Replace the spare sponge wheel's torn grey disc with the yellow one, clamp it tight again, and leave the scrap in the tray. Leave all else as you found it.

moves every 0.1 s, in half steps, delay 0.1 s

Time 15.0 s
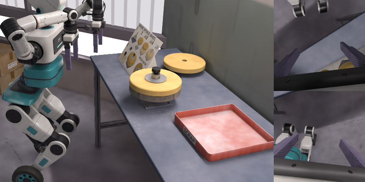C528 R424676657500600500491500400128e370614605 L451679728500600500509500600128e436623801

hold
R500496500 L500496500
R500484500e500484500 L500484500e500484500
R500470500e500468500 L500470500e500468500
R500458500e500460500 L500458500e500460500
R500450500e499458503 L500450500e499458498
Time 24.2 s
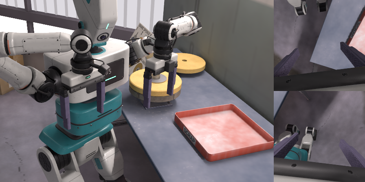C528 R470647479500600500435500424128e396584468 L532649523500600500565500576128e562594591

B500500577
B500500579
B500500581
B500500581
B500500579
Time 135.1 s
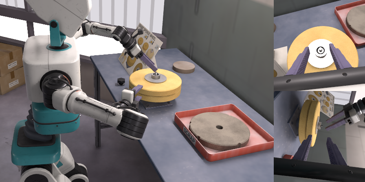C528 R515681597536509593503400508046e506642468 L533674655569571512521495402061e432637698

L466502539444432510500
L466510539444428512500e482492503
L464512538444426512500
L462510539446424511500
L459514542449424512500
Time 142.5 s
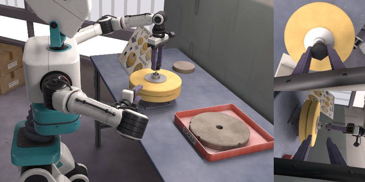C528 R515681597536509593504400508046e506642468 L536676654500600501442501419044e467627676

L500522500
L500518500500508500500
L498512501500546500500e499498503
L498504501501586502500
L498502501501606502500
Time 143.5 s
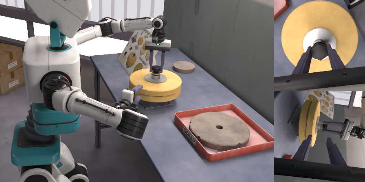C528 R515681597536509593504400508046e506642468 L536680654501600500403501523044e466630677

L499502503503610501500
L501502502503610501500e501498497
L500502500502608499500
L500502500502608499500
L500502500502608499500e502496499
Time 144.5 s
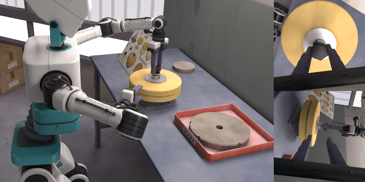C528 R515681597536509593504400508046e506642468 L536681654499600500568501574044e467631677

L499502498501610497500
L499502498501610497500e497500503
L499502498499608498500
L499502496499608498500
L499502496500610500500e498500501
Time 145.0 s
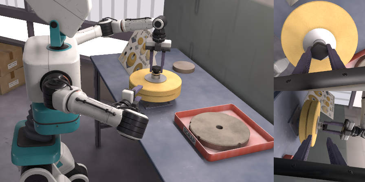C528 R515681597536509593504400508046e506642468 L536681654500600500598500479044e467630677

L499502496500610500500
L497502497500610500500
L497502497500610500500e499498503
L497502499500608500500
L497504499501600502518
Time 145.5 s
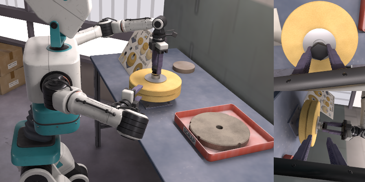C528 R515681597536509593504400508046e506642468 L536681654500600501531500405044e467630677

L497504499501564502500
L496504500500524500500
hold
L500498500500500500500
hold
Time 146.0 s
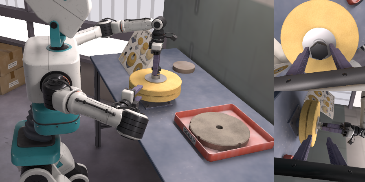C528 R514681597536509593504400508046e506643468 L536681654500600500482501402062e466631677

hold
hold
hold
L502500499500452500500
L500500500500402500500e500494500
L500500500500388500500
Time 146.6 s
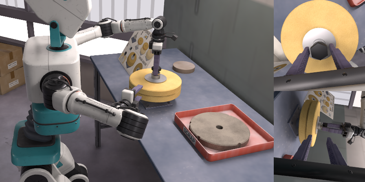C528 R514681597536509593503400508046e506642468 L536681654500600501497501400062e467631677

L500500500499386498500
L500502500499386498500
L500500500500386500500e498498501
L500500500500386500500
L500500500500386500500
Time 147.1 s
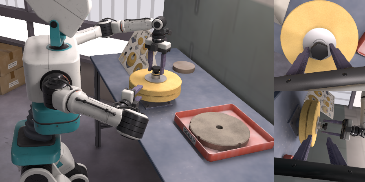C528 R515681597536509593504400508046e506642468 L536681654500600501587500451062e466631677

L500502500498386501500e499496498
L500500500500388500500
L500498500500388500500
L499498498500386500500
L500502500500386500500e500498500
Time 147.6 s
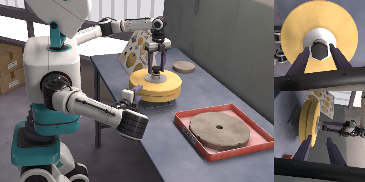C528 R514681597536509593503400508046e506643468 L536681654500600500584500554062e466630677

L500500500499386498500
L500498500499386498500
L500500500500386500500
L500500500498386501500e500496500
L500500500498388501500
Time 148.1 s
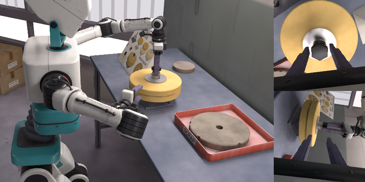C528 R515681597536509593504400508046e506642468 L536681654500600501490499600062e466631677

L501500502500388500500
L500502500500386500500e498498501
L500500500499386498500
L500498500499386498500
L500500500500386500500
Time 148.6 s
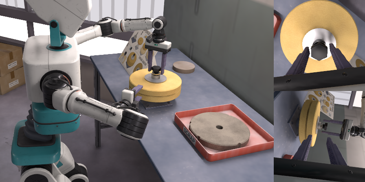C528 R515681597536509593504400508046e506642468 L536681654500600501407500538062e466630677

L500500500500394500472e498498501
L499500498500436500500
L500500500500478500500
hold
hold
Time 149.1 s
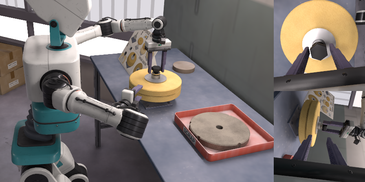C528 R514681597536509593503400508046e506642469 L536681654500600501406500466056e466630677

hold
L497500499500508500500
L497500499500548500500
L497500499498592501500
L498500501500612500500e502494499
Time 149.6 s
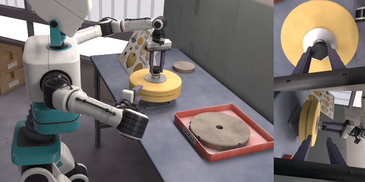C528 R515681597536509593504400508046e506642469 L536681654500600501402501481044e466630677

L498500501500616500500
L498500501501614502500
L498500501501614502500
L498500501501614502500
L498500501501614502500e498498501
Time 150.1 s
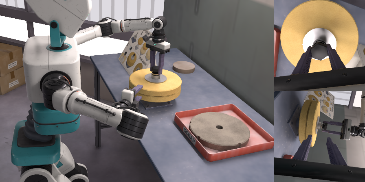C528 R515681597536509593504400508046e506642468 L536681654501600500437500578044e466631677

L500500500503614501500
L500500500502614499500
L500500500502614499500e498500501
L500500500502614499500
L500500500502612499500
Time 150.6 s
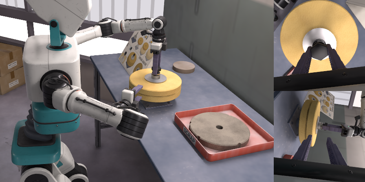C528 R515681597536509593504400508046e506642469 L536681654500600500540500592044e466631677

L499500498502614499500e498496501
L499500498502614499500
L499500498500614500500
L499500498500614500500
L499500498500614500500e500498500
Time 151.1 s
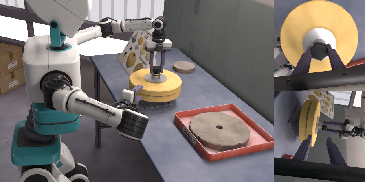C528 R515681597536509593504400508046e506642468 L536681654500600500600500497044e467631677

L497500499500614500500
L497500499500614500500
L497500499500614500500e497498503
L497500499500614500500
L497500499500614500500
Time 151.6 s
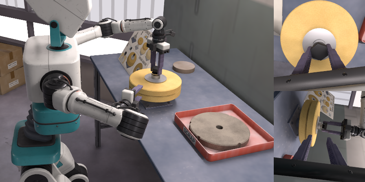C528 R515681597536509593504400508046e506642468 L536682654500600500553500415044e466631677

L497500499501606502518
L497500499500566500500
L497500499500524500500
hold
hold
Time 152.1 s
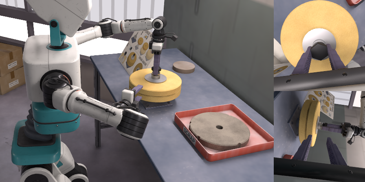C528 R515681597536509593504400508046e506642469 L536682654500600500482500402044e467631677

hold
hold
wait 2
L501500502500452500500e498494501
L500500500500404500500
L500500500500388500500
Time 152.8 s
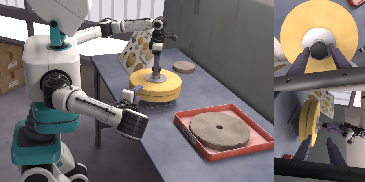C528 R515681597536509593504400508046e506642469 L536682654500600500497500400062e466631677

L502500499500386500500
L502500499500386500500e501496497
L500500500500386500500
L498500501500386500500
L500500500500386500500e500496500
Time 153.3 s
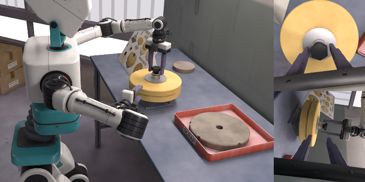C528 R514681597536509593504400508046e506643468 L536682654500600500587500451062e467631677

L500500500500386500500
L500498500500386500500
L500500500500388500500
L500502500500388500500e498496501
L499502498500386500500
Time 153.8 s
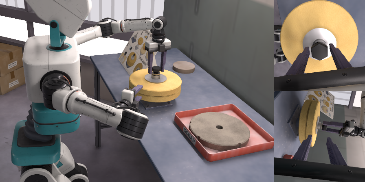C528 R515681597536509593504400508046e506642468 L536681654500600500584500554062e467631677

L500498500500386500500
L500500500500386500500
L500500500500386500500e498496501
L500500500500386500500
L500500500499386498500
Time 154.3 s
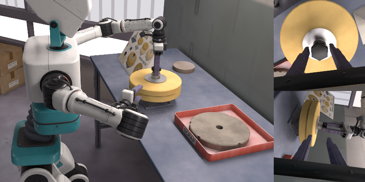C528 R515681597536509593504400508046e506642468 L536682654500600501491499600062e466630677

L500500500499388498500
L500500500500388500500e501496497
L500500500498386501500
L500498500499386498500
L500500500500386500500e500496500
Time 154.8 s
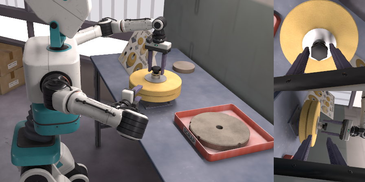C528 R514681597536509593504400508046e506643468 L536682654500600501407500538062e466630677

L500502500500394500472
L500500500499434498500
hold
L500500500500498500500
hold
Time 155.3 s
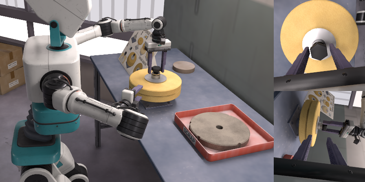C528 R515681597536509593504400508046e506642468 L536682654501600500406501466056e466630677

hold
L499500498501508502500
L499500498501548502500
L497500499501592502500
L497500499501612502500e498500501
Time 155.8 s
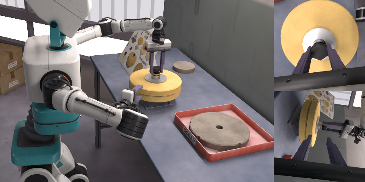C528 R514681597536509593504400508046e506642468 L536682654501600501402501481044e466630677

L497500499501614502500
L497500499501614502500
L497500499501614502500e503494497
L497500499503614501500
L497500499503614501500
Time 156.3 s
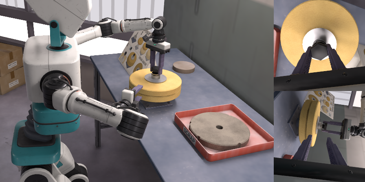C528 R515681597536509593504400508046e506642468 L536682654501600500437501577044e466630677

L497500499503616501500
L497500499503616501500e503498497
L497500499503614501500
L498500501502614499500
L498500501502614499500e498494501
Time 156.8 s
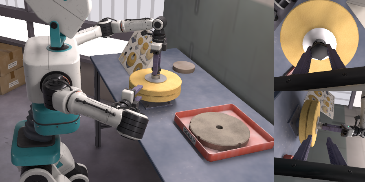C528 R515681597536509593504400508046e506643468 L536682654500600499539501592044e466631677

L498500501502614499500
L498500501502614499500
L498500501501614497500
L498500501501616497500
L500500500501616497500e499494503
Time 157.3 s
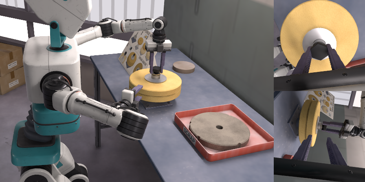C528 R515681597536509593504400508046e506643468 L536682654499600500600501508044e467631677

L500500500501614497500
L500500500499614498500
L498500501499614498500
L500500500499614498500
L500500500500614500500e500496500
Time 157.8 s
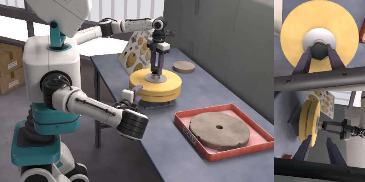C528 R515681597536509593504400508046e506642468 L536682654500600501553501415044e467631677

L499500498500606500518
L499500498500566500500
L499500498500524500500
hold
hold
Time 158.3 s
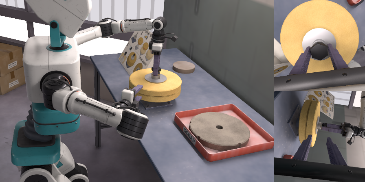C528 R514681597536509593504400508046e506642468 L536682654500600501482501402061e466631677

L501500502
hold
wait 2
L500500500500452500500
L500500500500404500500
L500500500500388500500e498496501
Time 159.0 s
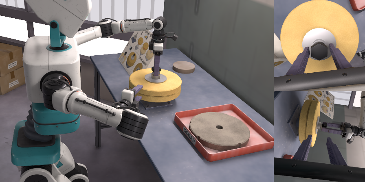C528 R515681597536509593504400508046e506642468 L536682654500600501507501400062e466631677

L500502500500386500500
L500500500500386500500
L500500500500386500500e496500501
L500500500499386498500
L498500501499386498500
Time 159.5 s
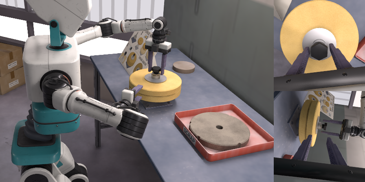C528 R515681597536509593503400508046e506642468 L536682654500600501592500460062e467631677

L500502500500386500500e501496497
L500500500500386500500
L499498498500388500500
L500498500498388501500
L500500500498386501500e500496500
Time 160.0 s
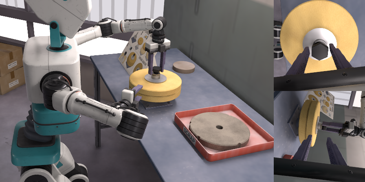C528 R514681597536509593503400508046e506643468 L536682654500600501578499563062e466631677

L500500500500386500500
L500500500500386500500
L500502500500386500500
L500500500500386500500e498496501
L500500500500386500500
